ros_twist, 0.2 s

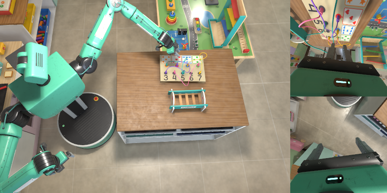R 458 -203 386, 0 0 -100, 0 100 0, 110. L 354 830 201, 47 40 -79, -64 77 1, 26. Base. Camera 770 72 1491, -24 25 -94, 69 72 1

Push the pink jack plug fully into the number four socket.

right_twist: {linear: {x: 0.000, y: 0.000, z: 0.000}, angular: {x: 0.00, y: 0.00, z: 0.00}}
right_gripper: {position: 0.110}
left_twist: {linear: {x: 0.059, y: -0.173, z: 0.029}, angular: {x: -0.09, y: 0.08, z: 0.83}}
left_gripper: {position: 0.026}
cmd_vel: {linear: {x: 0.000, y: 0.000}, angular: {z: 0.00}}
